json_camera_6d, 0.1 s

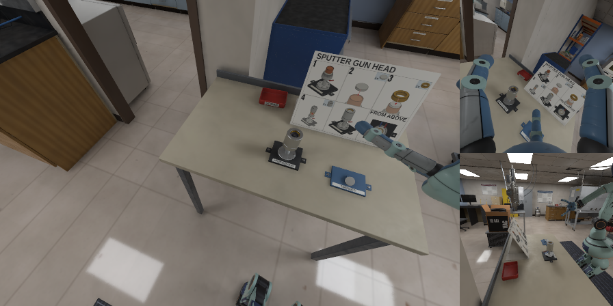R 296 -47 313, -18 -75 63, 98 -9 17, 142, tips 0 -82 147, 71 41 147, -71 41 147. Base. Camera 639, 0 -56 -83
{"arm": {"position": [0.296, -0.047, 0.313], "rotation": [0.067, -0.652, -0.755, 0.982, -0.092, 0.167], "gripper": 0.142, "thumb": [0.000, -0.082, 0.147], "index": [0.071, 0.041, 0.147], "middle": [-0.071, 0.041, 0.147]}, "base": [0.000, 0.000, 0.000]}

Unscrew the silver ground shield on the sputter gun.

{"arm": {"position": [0.295, -0.049, 0.314], "rotation": [0.066, -0.654, -0.754, 0.982, -0.092, 0.166], "gripper": 0.142, "thumb": [0.000, -0.082, 0.147], "index": [0.071, 0.041, 0.147], "middle": [-0.071, 0.041, 0.147]}, "base": [0.006, 0.015, 0.000]}
